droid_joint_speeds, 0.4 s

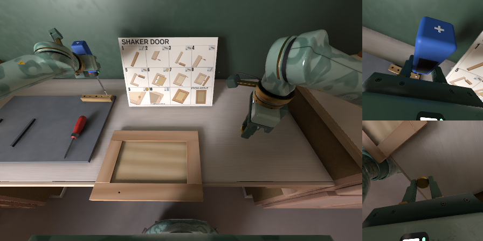R joints 89 49 -69 130 137 -131 56, 399 -190 942, 1 0 -100, 94 -34 0, 31. L joints 90 58 -81 97 53 -68 -96, 694 368 963, 81 17 -56, 20 -98 -1, 42. Torso joints 245. Base. Head 0 53. Camera 181 0 1270, 60 0 -80, 0 -100 0

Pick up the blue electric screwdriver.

[0.19, -0.50, -0.11, -0.37, 0.06, -0.06, 0.01, 0.99, 0.11, 0.05, 0.05, 0.14, 0.16, -0.17, 0.00, 0.72, 0.000, 0.000, 0.000, 0.000, 0.00, 0.00]
